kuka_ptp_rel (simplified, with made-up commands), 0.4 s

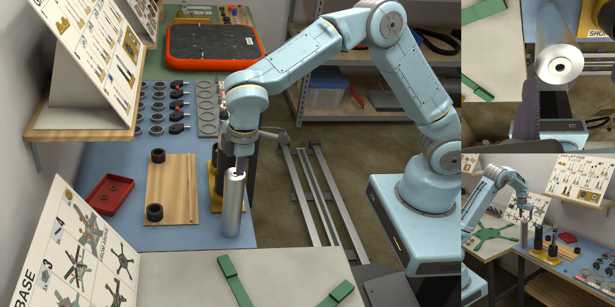R joints 9 36 29 85 -40 75 -9, 609 88 229, 0 0 -100, 20 -98 0, 63. Torso joints 469. Camera 740 858 848, -11 -80 -59, -99 10 6

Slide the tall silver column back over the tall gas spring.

PTP_REL {A1 -0.62, A2 2.22, A3 -0.81, A4 2.87, A5 0.55, A6 -5.95, A7 3.52}
